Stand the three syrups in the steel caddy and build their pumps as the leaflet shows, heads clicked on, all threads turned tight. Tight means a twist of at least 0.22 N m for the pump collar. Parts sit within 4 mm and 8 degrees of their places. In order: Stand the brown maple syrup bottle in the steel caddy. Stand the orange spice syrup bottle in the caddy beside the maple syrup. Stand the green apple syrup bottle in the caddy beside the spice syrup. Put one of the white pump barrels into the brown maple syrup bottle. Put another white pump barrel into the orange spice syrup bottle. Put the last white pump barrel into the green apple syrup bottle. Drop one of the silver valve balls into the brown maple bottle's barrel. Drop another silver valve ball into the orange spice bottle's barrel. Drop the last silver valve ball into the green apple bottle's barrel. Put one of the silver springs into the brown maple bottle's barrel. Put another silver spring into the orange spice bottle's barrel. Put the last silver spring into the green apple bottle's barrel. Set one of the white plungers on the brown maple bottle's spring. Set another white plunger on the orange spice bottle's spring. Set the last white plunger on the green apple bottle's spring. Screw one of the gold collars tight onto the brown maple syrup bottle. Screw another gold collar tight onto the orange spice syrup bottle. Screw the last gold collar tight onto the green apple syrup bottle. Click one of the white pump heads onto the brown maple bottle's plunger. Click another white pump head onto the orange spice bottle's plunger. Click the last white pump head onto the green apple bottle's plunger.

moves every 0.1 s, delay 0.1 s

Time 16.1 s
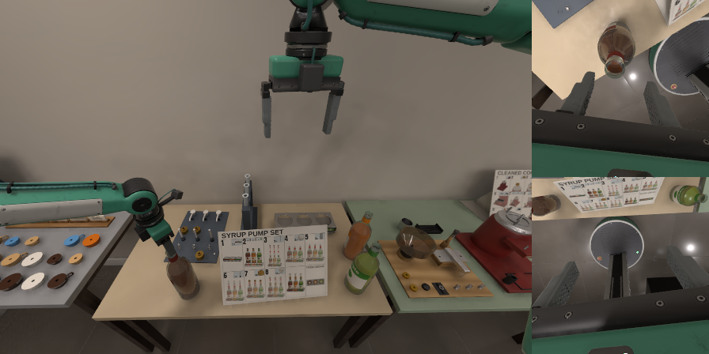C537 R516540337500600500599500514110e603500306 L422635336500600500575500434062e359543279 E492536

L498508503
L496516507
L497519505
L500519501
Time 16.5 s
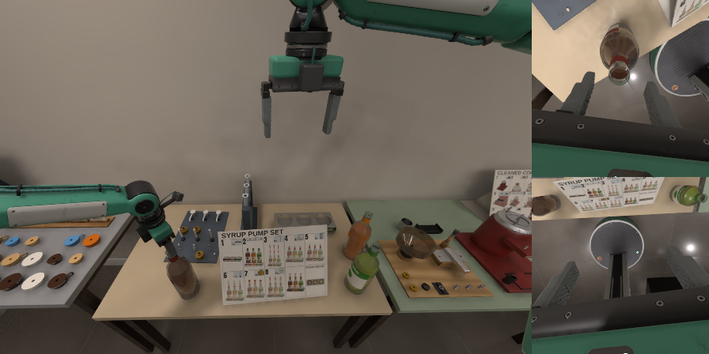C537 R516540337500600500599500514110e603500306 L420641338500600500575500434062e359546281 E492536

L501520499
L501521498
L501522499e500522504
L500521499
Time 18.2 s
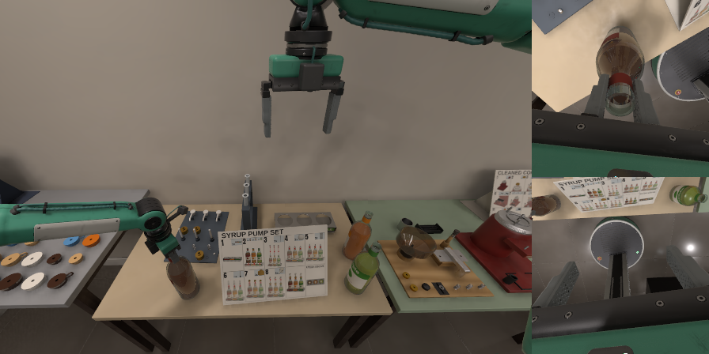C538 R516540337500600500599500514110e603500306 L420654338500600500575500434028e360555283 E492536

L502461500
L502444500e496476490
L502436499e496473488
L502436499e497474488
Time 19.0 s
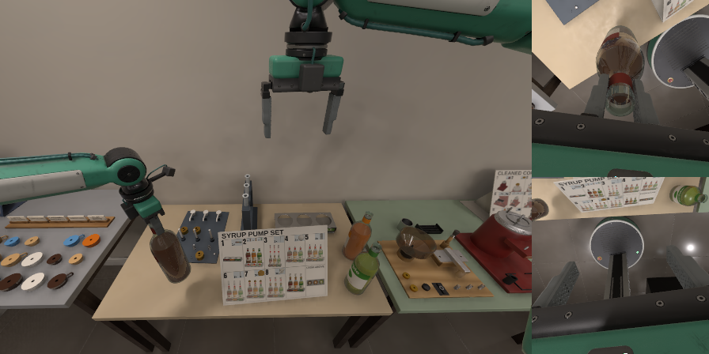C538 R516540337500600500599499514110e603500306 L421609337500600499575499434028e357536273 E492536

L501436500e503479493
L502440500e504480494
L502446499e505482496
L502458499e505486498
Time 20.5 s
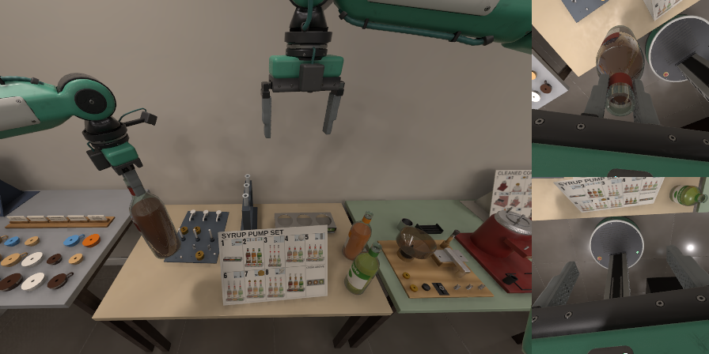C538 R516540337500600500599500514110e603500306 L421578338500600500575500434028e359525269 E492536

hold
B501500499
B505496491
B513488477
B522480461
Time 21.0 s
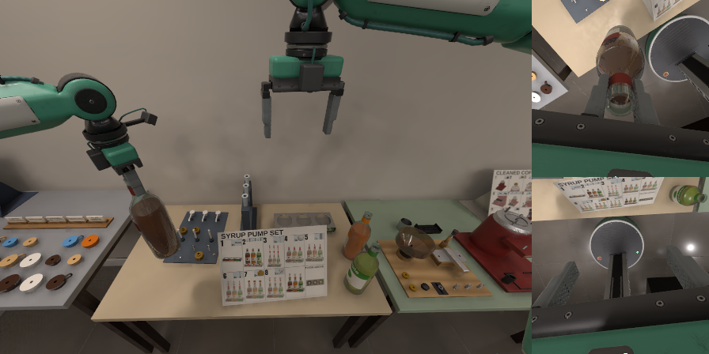C537 R516539337501600501599499514110e607500307 L421578338500600500575500434028e362525274 E492536

B529474449
B535469438
B537466434
B537466433
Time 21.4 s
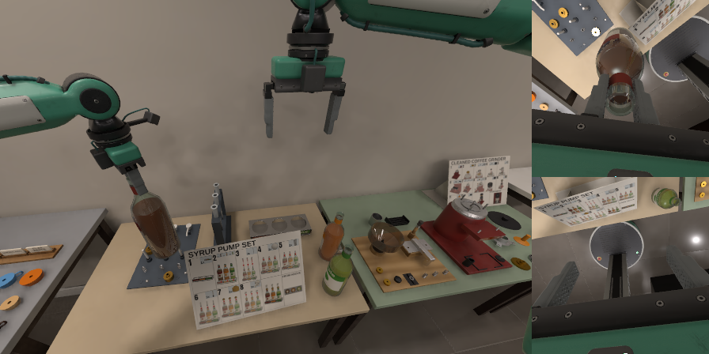C538 R517540338500600500599500514110e608500305 L422579338500600500575500434028e362525275 E492536

B535468437
B530473445
B524478456
B515486472
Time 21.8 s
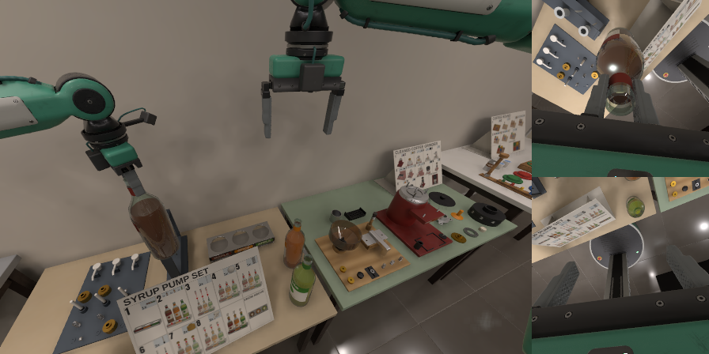C538 R516540336500600500599500514110e605500304 L421578337500600500575500434028e359525270 E492536

B507494488
hold
hold
hold
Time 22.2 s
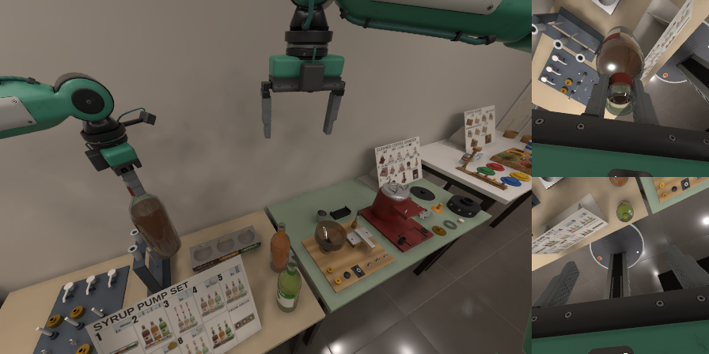C538 R516540336500600500599500514110e603500305 L421578337500600500575500434028e358525268 E492536

hold
hold
hold
hold
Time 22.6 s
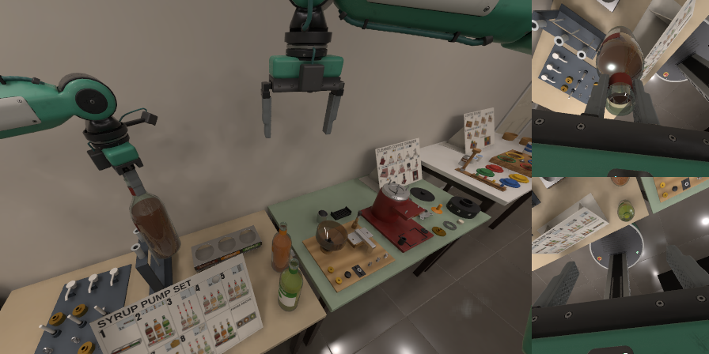C538 R516540337500600500599500514110e603500305 L421579338500600500575500434028e359525269 E492536

hold
hold
E502501
E518508
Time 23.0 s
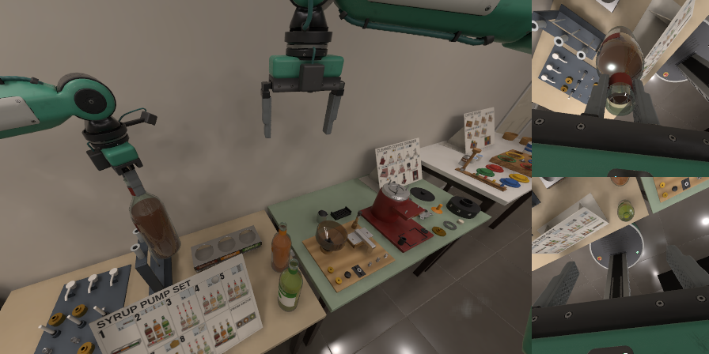C537 R516540337500600500599499514110e604500306 L421578338500600500575500434028e359525269 E492536

E548520
E582534
E608545
E621550
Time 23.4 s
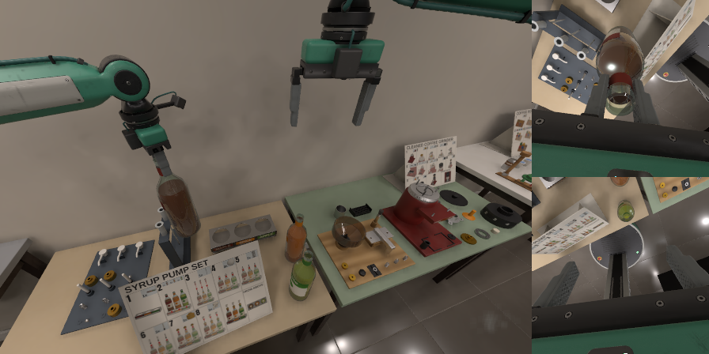C543 R540538332500600500600500492110e618498281 L448576353500600500558500419028e371523300 E505542

E615547
E592538
E558524
hold
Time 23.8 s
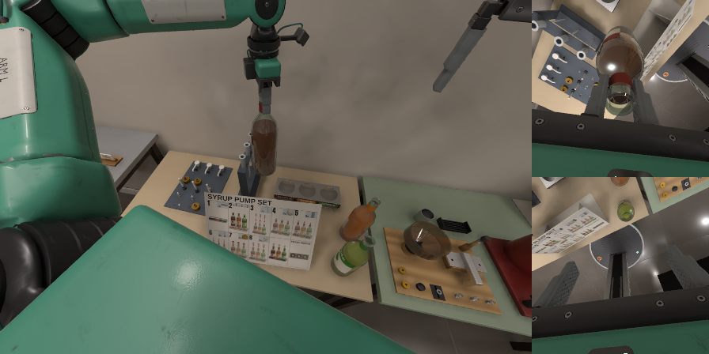C554 R583534305501600500585500447110e630494225 L510572366500600500515500401028e418519353 E531553

hold
hold
hold
hold
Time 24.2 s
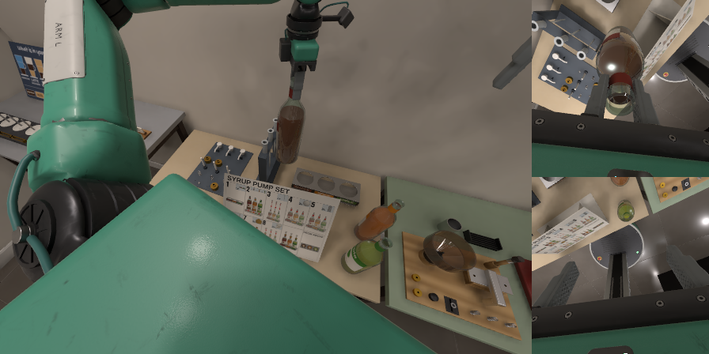C556 R587533300501600500582500442110e629493217 L519572366500600500509500400028e426518358 E535554

hold
L502497499500495500500
L505500501500490500500
L508505503500483500500
L510508504500476500500
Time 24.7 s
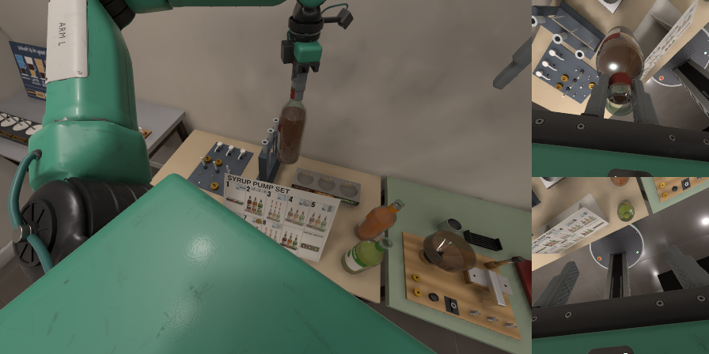C556 R587533300501600500582499442110e629493217 L521574367500600500524500403028e428519359 E535554

L511510505500474500500e515499503
L512510505500473501500e517498503
L512509505500473501500e518498503
L511509505500473500500e517499503
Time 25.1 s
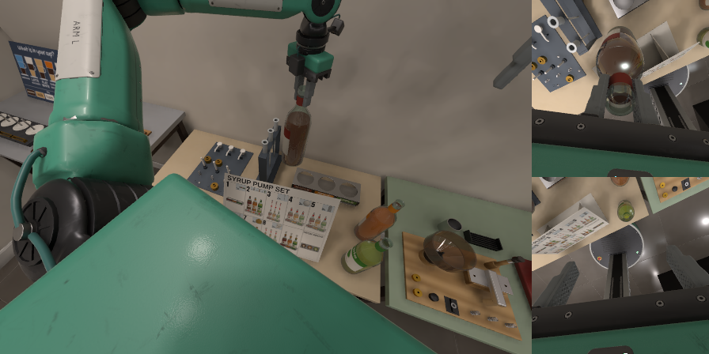C556 R587533300501600500582499442110e629493217 L526581370500600500561500421028e434519360 E535554

L512509506500473500500e517500503
L511510506500473500500e518501503
L511510505500474500500e518500502
L511509505500474500500e518500502
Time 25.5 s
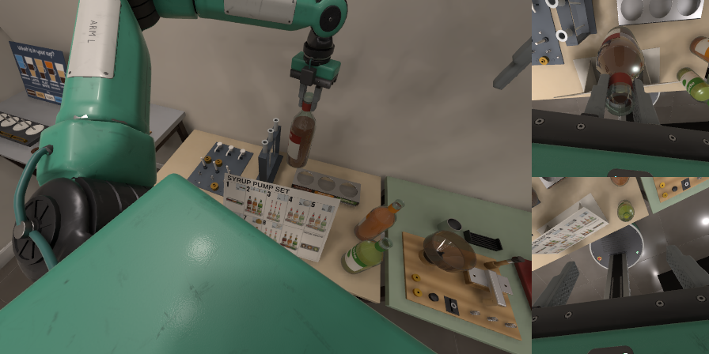C556 R587533300501600500582500442110e629493217 L531588374500600501588500452028e440519361 E535554

L512509505499473500500e520502503
L512509505500473500500e519503503
L511510505500473500500e520501502
L511509506500473500500e520501501
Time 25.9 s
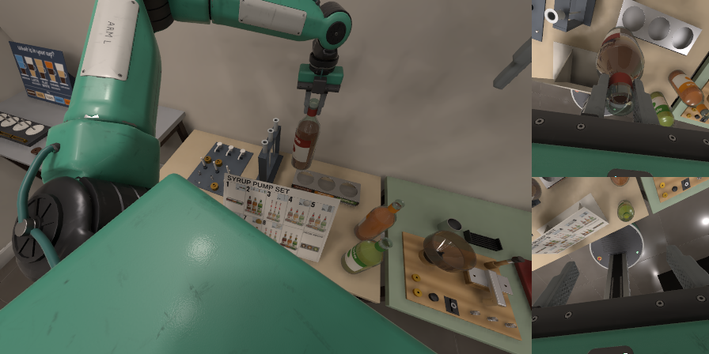C556 R587533300501600500582500442110e629493217 L537595377500600500600500492028e446520362 E535554

L511509506500473500500e520504502
L511510506500473500500e521502501
L511510505500473500500e521503501
L511509505500473500500e521504501
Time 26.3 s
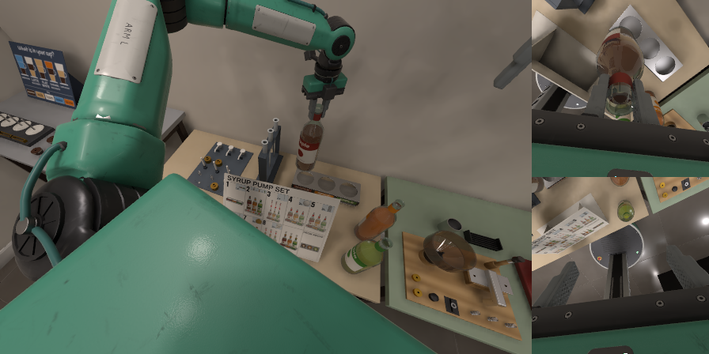C556 R587533300501600500582500442110e629493217 L542602380500600500594500534028e454521362 E535554

L511510505500474500500e521505501
L512514505500473500500e522509502
L511522506500474500500e520519505
L510531506499475500500e519528507
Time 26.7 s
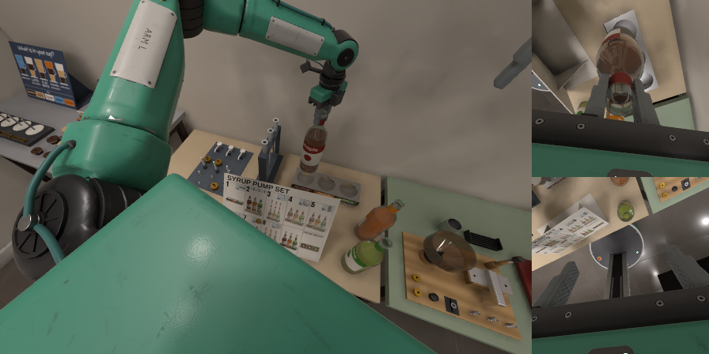C556 R587533300501600500582500442110e629493217 L547611384500600501573499569028e461525364 E535554

L507537503499481500500e518528506
L504537501500488500500e517524504
L501527499500494500500e513519503
L499514498e509513502
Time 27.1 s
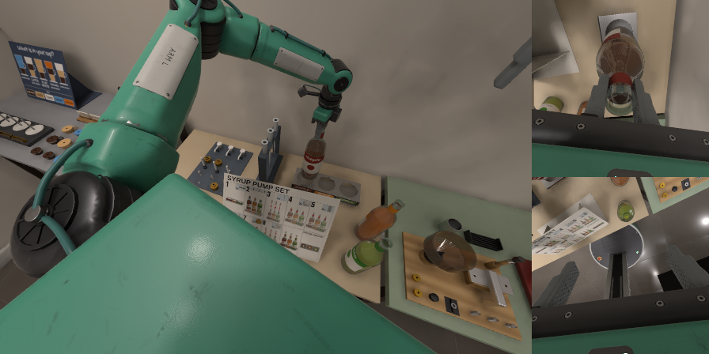C556 R587533300500600500582500442110e629493216 L549628385500600501557499582028e466535365 E535554

L499502498e507507501
Le504502500
hold
hold
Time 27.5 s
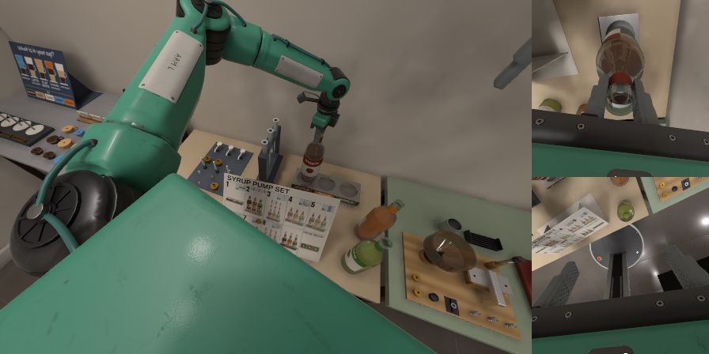C556 R587533300500600500582500442110e629493217 L550630385500600500557500582028e467536365 E535554

hold
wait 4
L496498500500499500500
L494502500500497500500
L494504500
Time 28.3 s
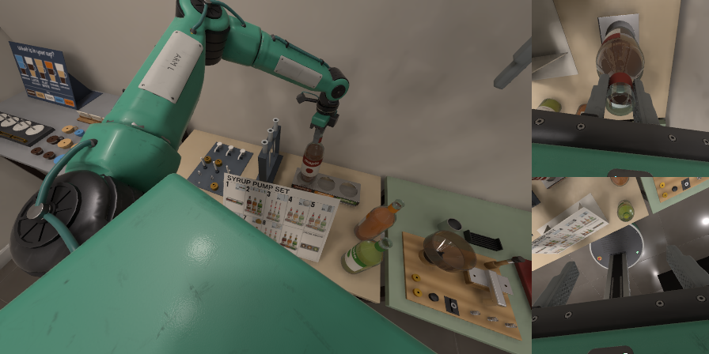C556 R587533300500600500582500442110e629493217 L548632386500600500555500584028e466537366 E535554

L498503499
L499504499
L500507497
L500509497
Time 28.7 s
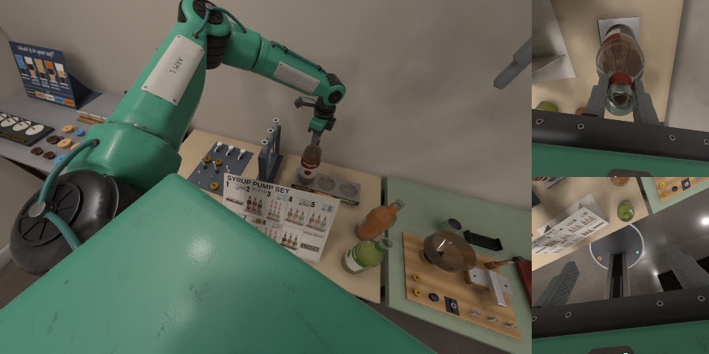C556 R587533300500600500582500442110e629493217 L548637386500600500555500584027e467540366 E535554

L501508497
L500503498
hold
hold
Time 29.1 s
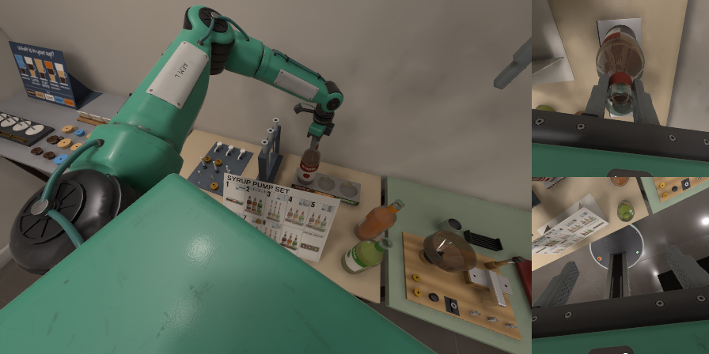C556 R587533300500600500582500442110e629493216 L548641386499600500555500584028e468542366 E535554

hold
hold
L500500498
L500506498
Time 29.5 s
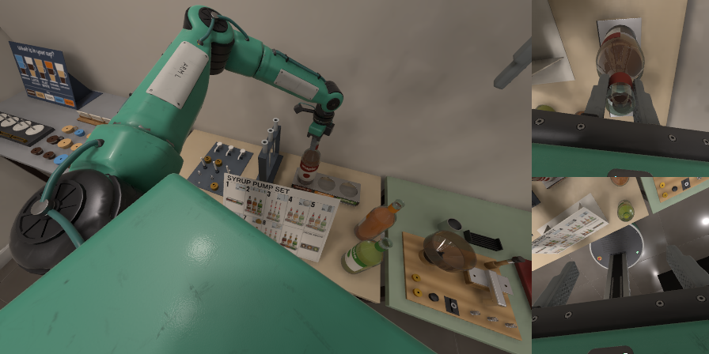C556 R587533300501600500582500442110e629493217 L548642386499600500555500584028e468543366 E535554

L500507498
L501504498499500499500
L501501497
L500498497
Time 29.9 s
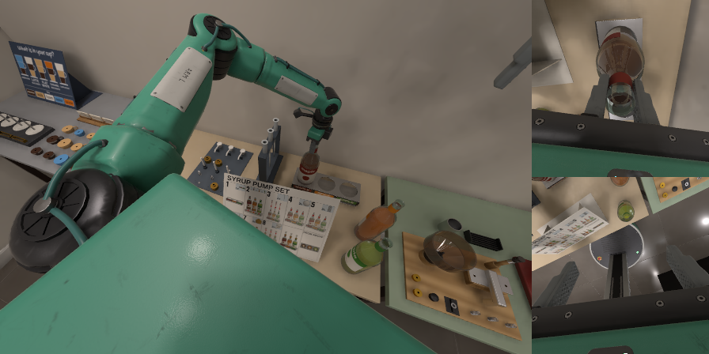C556 R587533300500600500582500442110e629493216 L548646386499600500555501584028e469545366 E535554

hold
L500497498
hold
hold
L500501498500500499534
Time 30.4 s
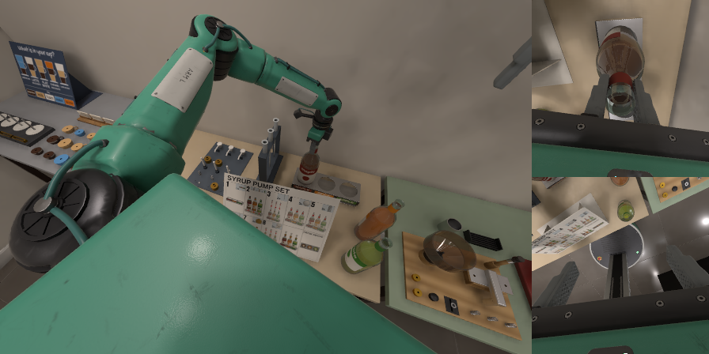C555 R587533300500600500582500442110e629493217 L548646386499600500555500584028e470546367 E535554

hold
hold
hold
L499499499
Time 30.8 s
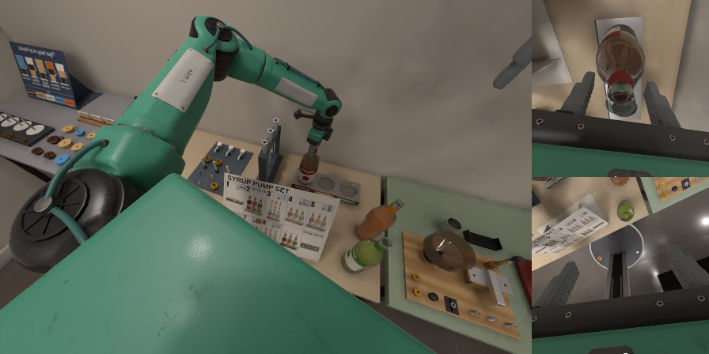C555 R587533300500600500582500442110e629493217 L549646386500600500555500584062e469546367 E535554

L499494499
L499486499
L499474499
L500464498
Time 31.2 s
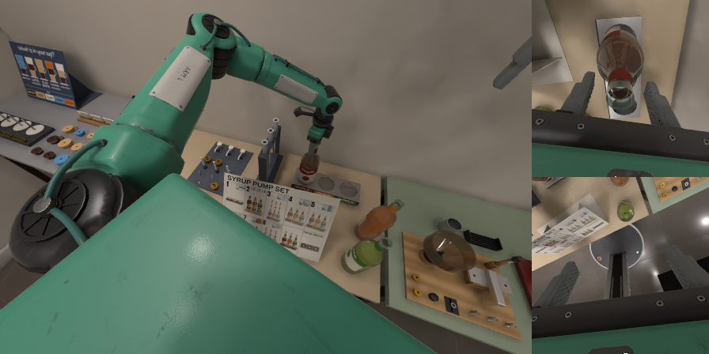C555 R587533300500600500582500442110e629493217 L549641386500600500555500584062e468543367 E535554

L502465494500501500500
L508472489500502500500e505486497
L517485479500504500500e517492496
L526495469500506500500e527496494
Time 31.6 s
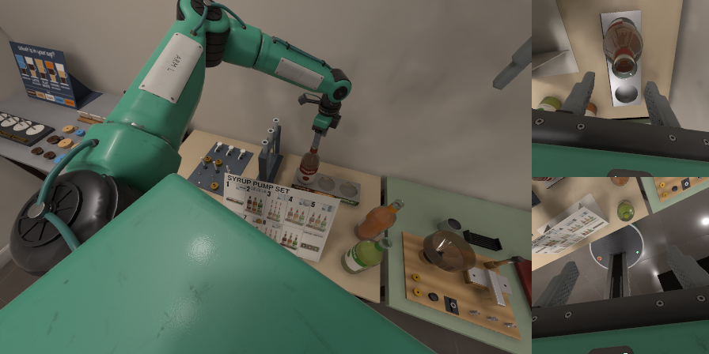C555 R587533300501600500582500442110e630493217 L553629381500600500557500582062e469537366 E535554

L533499460500507500500
L537499456500508500500
L537499455500508500500
L537499455500508500500e540504487
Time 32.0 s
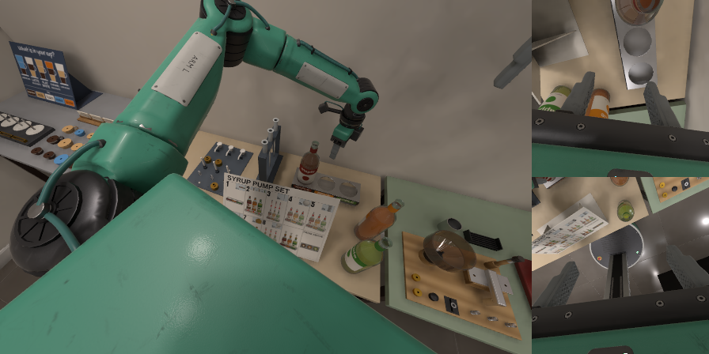C555 R587533300500600500582500442110e629493217 L568629363500600500567500575062e483537362 E535554

L536500457500508500500e541502484
L537500455500509500500e541505482
L537500456500508500500e539508481
L536499457500508500500e538508479
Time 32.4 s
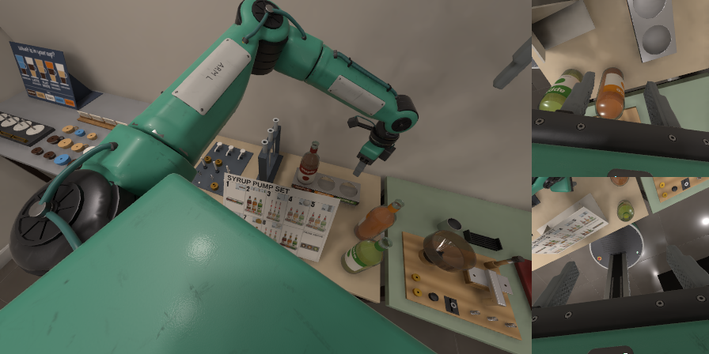C555 R587533300500600500582500442110e629493217 L585629345499600500575500566062e500538355 E535554

L536499456500508499500e538508477
L535499456500508499500e537509475
L530499462500507500500e533508475
L526499467500506500500
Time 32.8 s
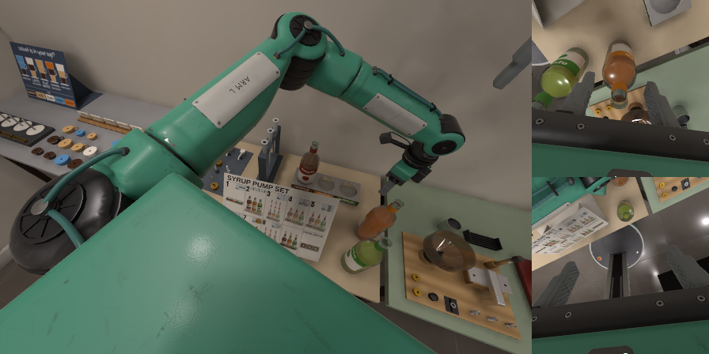C555 R587533300500600500582500442110e629493218 L601630327499600500583500556062e516540344 E535554

L518499478500504499500
L510500487500503499500
L503499495
hold
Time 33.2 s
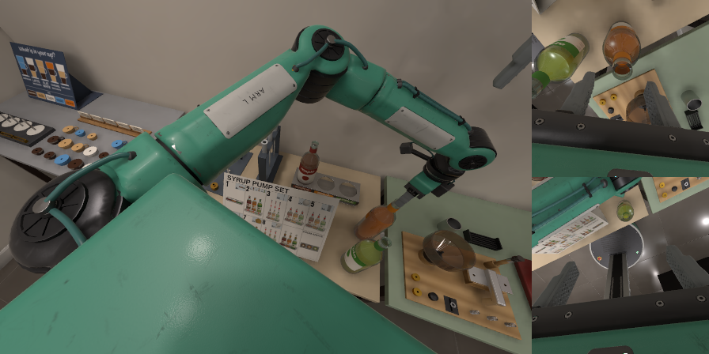C555 R587533300500600500582500442110e629493218 L607630320500600500585500552062e521542339 E535554

hold
hold
hold
hold
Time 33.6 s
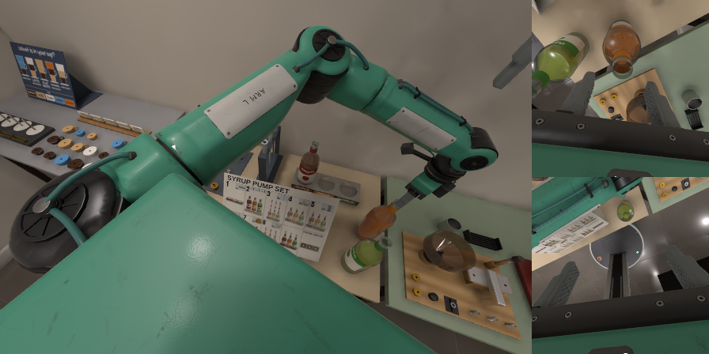C555 R587533300500600500582500442110e629493218 L607630320500600500585500553062e522542339 E535554

L498500501
L497500501
hold
hold
hold
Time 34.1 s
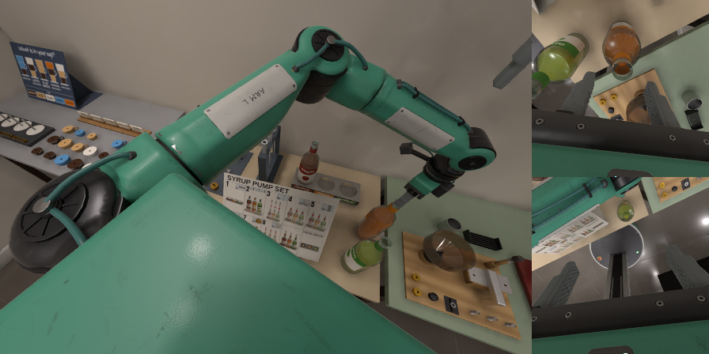C555 R587533300500600500582500442110e629493218 L606630320500600500585500553062e521542339 E535554

L498506503
L498512505
L498515504
L498516501
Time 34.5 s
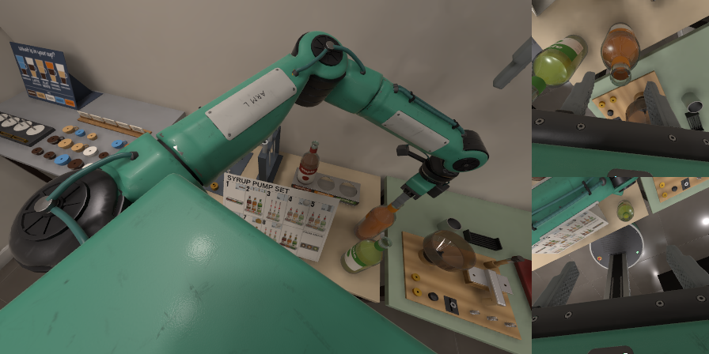C555 R587533300500600500582500442110e629493218 L606634322500600500585500553062e521546340 E535554

L498519499e505513497
L499520499e505513496
L499522499e504517497
L498521500e502516498
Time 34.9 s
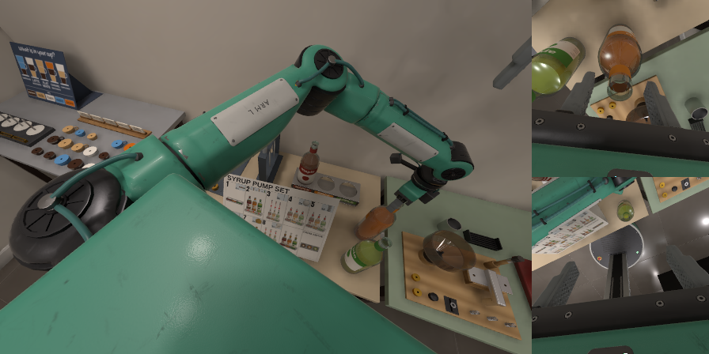C555 R587533300500600500582500442110e629493218 L606644322500600500585500553062e523551339 E535554

L498512500
hold
hold
hold
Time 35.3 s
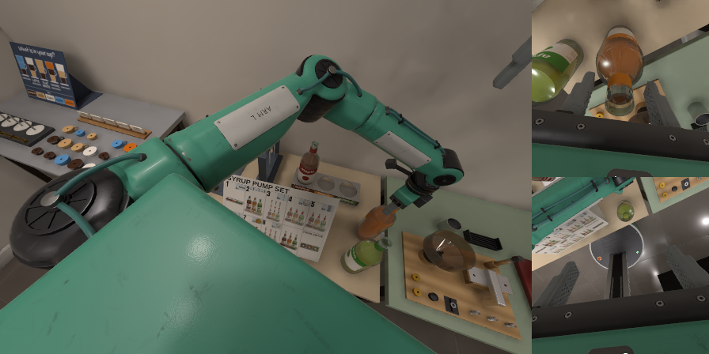C555 R587533300500600500582500442110e629493218 L606647322500600500585500553062e523553338 E535554

L499499500500500500460
L499499500500500500460
L498499500500500500460
L498499500500500500465
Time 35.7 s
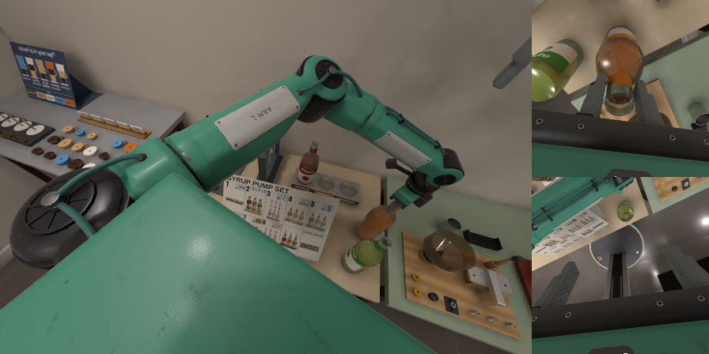C555 R587533300500600500582500442110e629493218 L606647322500600500585500552028e523553338 E535554

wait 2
L499495500
L499489500
L499477500
L499460499500500499500
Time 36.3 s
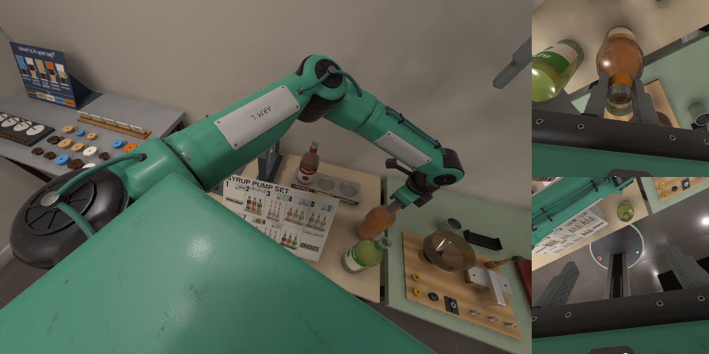C555 R587533300500600500582500442110e628493217 L606646322499600500585501553028e523552338 E535554

L497450500500502498500e493473505
L495456502500506499500e492478505
L493472507500513499500e493489506
L492486513500520499500e492498508
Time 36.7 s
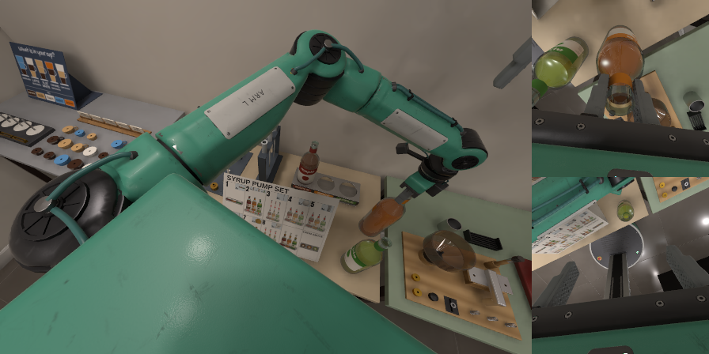C555 R587533300500600500582500442110e629493218 L605630323499600500589501546028e519543341 E535554

L490493517500524499500e490502510
L489496516501526500500e491505509
L488495515500526500500e491504509
L489494514500526499500e490503509
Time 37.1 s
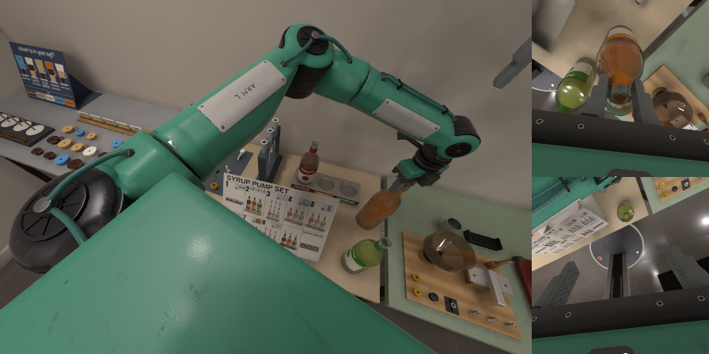C556 R587533300500600500582500442110e628493217 L601629329499600501599501511028e514543345 E535554

L489494515500526499500e490504509
L489495515500525500500e490504508
L488495516499526500500e492505508
L489495516500526500500e489504508
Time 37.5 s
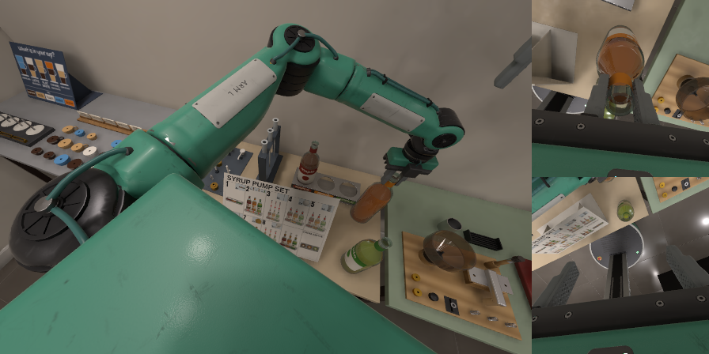C555 R587533300500600500582500442110e629493217 L597629336500600500596500471028e509545350 E535554

L489495515501526499500e492504507
L489495515500526499500e491503507
L488495515500525500500e490504507
L488494515500525500500e492503506
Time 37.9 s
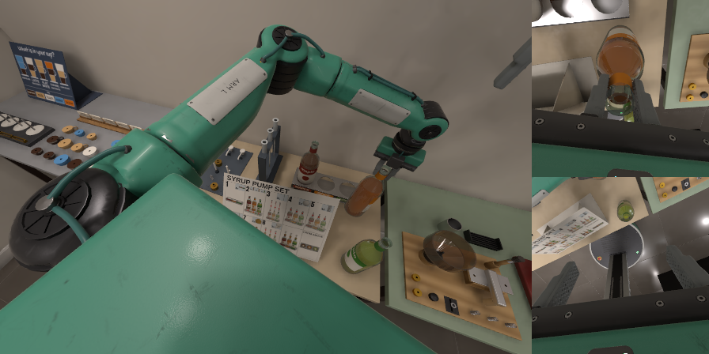C555 R587533300500600500582500442110e629493217 L593629343500600500576500436028e504546353 E535554

L489495515500526500500e490503506
L490494515500526499500e490503506
L489495515501526499500e490503506
L488495515501527500500e491503505
